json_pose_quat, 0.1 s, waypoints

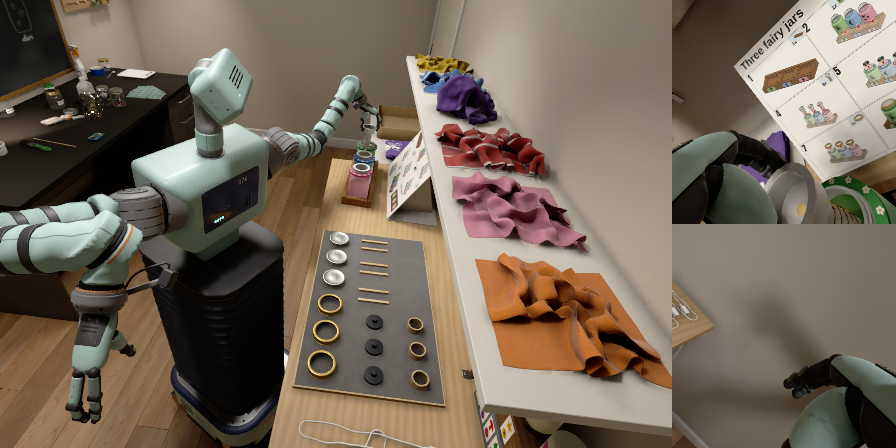R 358 -459 322, 0 0 -100, 50 -87 0, 81, tips 13 -10 103, 18 89 104, 3 90 105. L 28 820 213, 0 0 -100, -64 -77 0, 51, tips 12 -9 105, 20 -72 105, 6 -72 105. Base. Camera 758 -533 852, -42 67 -61, 81 58 7
{"right": {"position": [0.358, -0.459, 0.322], "rotation": [0.000, -0.966, -0.259, 0.000], "gripper": 0.081, "thumb": [0.013, -0.010, 0.103], "index": [0.018, 0.089, 0.104], "middle": [0.003, 0.090, 0.105]}, "left": {"position": [0.028, 0.820, 0.213], "rotation": [0.001, -0.941, 0.340, 0.001], "gripper": 0.051, "thumb": [0.012, -0.009, 0.105], "index": [0.020, -0.072, 0.105], "middle": [0.006, -0.072, 0.105]}, "base": [0.000, 0.000, 0.000]}

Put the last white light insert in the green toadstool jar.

{"right": {"position": [0.358, -0.460, 0.322], "rotation": [0.001, -0.965, -0.264, 0.000]}, "left": {"position": [0.028, 0.820, 0.175], "gripper": 0.036, "thumb": [0.012, -0.017, 0.104], "index": [0.019, -0.069, 0.106], "middle": [0.006, -0.067, 0.105]}}
